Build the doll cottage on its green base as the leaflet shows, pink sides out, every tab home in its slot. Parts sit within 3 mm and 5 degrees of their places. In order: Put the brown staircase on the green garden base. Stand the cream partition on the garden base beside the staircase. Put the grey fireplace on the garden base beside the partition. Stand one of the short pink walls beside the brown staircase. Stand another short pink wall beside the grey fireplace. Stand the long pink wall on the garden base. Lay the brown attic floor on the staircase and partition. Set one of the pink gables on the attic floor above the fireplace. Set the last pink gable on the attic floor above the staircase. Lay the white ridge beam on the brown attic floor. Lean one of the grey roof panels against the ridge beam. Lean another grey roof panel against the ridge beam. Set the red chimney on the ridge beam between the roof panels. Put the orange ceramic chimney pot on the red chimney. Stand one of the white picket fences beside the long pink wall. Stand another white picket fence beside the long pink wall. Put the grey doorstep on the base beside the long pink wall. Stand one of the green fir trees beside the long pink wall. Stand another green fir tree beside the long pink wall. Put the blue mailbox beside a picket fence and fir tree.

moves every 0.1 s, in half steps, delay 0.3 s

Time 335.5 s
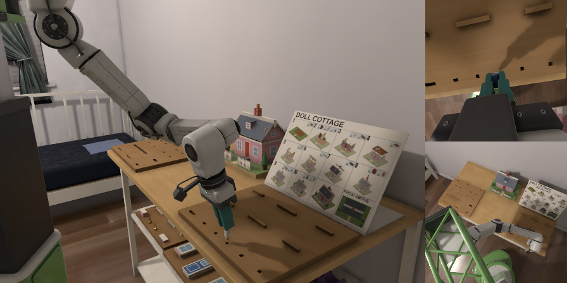C517 R509610434522597513552500415013e455556499

R530492607e478500566
R531496608e476498563
R530496607e475494558
R530498607e476492556
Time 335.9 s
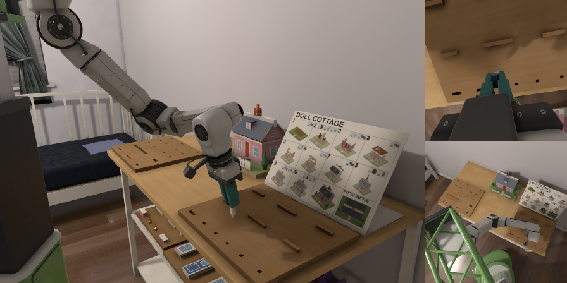C517 R515604455522597513552500415013e451556516

R531500608e478492552
R531500608e482490550
R530498607e482486547
R530498607e485484543
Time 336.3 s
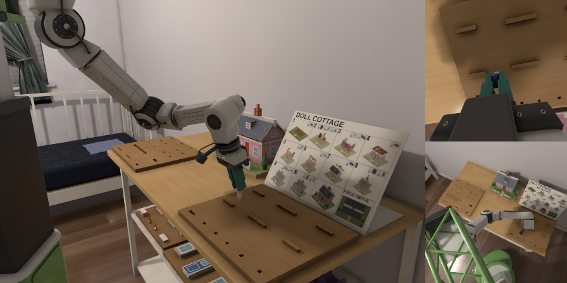C517 R522604478522597513552500415013e446554528

R531500606e487484539
R530500607e490482537
R530498607e494478535
R531500608e499478532
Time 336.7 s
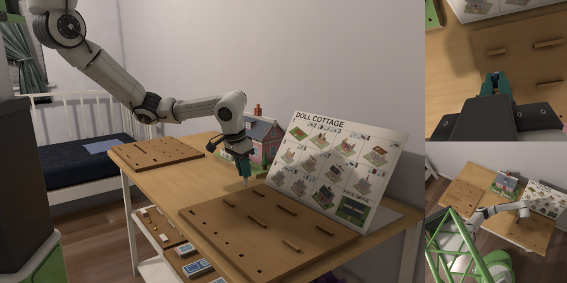C517 R528604502522597513552500415013e443551537

R531502608e501476528
R530508604e505476523
R529510602e510474520
R524518587e512480511
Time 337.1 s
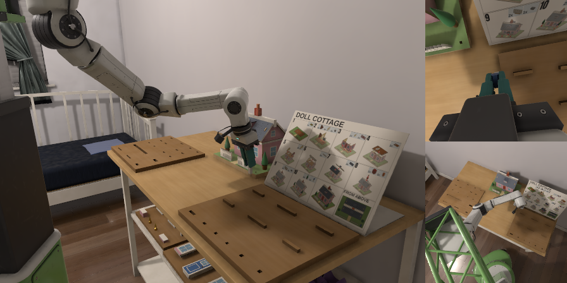C517 R535604525521597513552500415013e443546544

R520522568e512484504
R512526542
R506522520
R502514506
